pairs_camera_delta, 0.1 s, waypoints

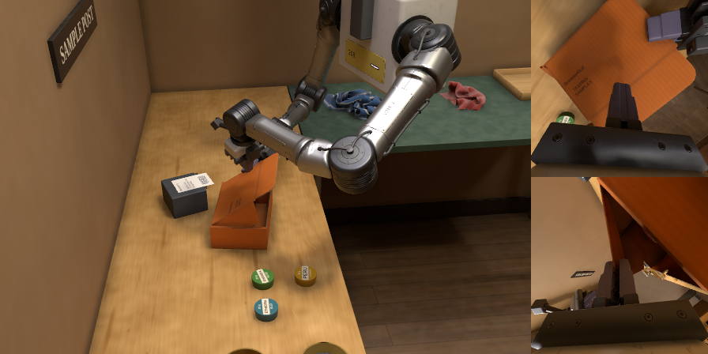R -49 -19 1695, -51 71 -49, 60 70 39, 6. L -53 -35 1551, 4 66 75, 78 -49 39, 0. Base. Camera 985, -2 -86 -51

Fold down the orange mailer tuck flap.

R: position x=+1 y=+2 z=+1 rotation rx=-0.4 ry=+0.4 rz=-0.5 grip=-6 | L: position x=+30 y=-47 z=+70 rotation rx=-7.0 ry=+2.1 rz=-3.9 grip=+1 | base forward=+0 left=+0 turn_left=+0.0
